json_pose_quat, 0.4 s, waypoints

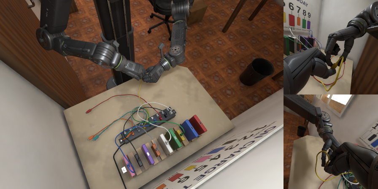R 345 -126 155, 0 23 -97, 74 65 16, 10, tips 12 24 104, 13 55 105, 6 37 62, -8 34 55, -18 33 50. L 348 -123 136, -52 -66 -55, -67 71 -22, 0, tips 12 -31 104, 13 -46 106, 6 -37 54, -8 -35 49, -18 -34 44. Base. Camera 671 -340 759, -35 25 -90, 57 82 1
{"right": {"position": [0.345, -0.126, 0.155], "rotation": [0.047, -0.404, -0.907, -0.107], "gripper": 0.010, "thumb": [0.012, 0.024, 0.104], "index": [0.013, 0.055, 0.105], "middle": [0.006, 0.037, 0.062], "ring": [-0.008, 0.034, 0.055], "little": [-0.018, 0.033, 0.050]}, "left": {"position": [0.348, -0.123, 0.136], "rotation": [0.397, 0.276, -0.835, 0.263], "gripper": 0.000, "thumb": [0.012, -0.031, 0.104], "index": [0.013, -0.046, 0.106], "middle": [0.006, -0.037, 0.054], "ring": [-0.008, -0.035, 0.049], "little": [-0.018, -0.034, 0.044]}, "base": [0.000, 0.000, 0.000]}

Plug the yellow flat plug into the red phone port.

{"right": {"position": [0.338, -0.126, 0.154], "rotation": [-0.026, -0.442, -0.887, -0.132], "gripper": 0.009, "thumb": [0.013, 0.024, 0.105], "index": [0.012, 0.056, 0.105], "middle": [0.005, 0.036, 0.062], "little": [-0.018, 0.033, 0.051]}, "left": {"position": [0.347, -0.122, 0.136], "rotation": [0.402, 0.278, -0.831, 0.265], "thumb": [0.013, -0.039, 0.102], "index": [0.015, -0.037, 0.103], "ring": [-0.008, -0.035, 0.048]}, "base": [0.000, 0.000, 0.001]}
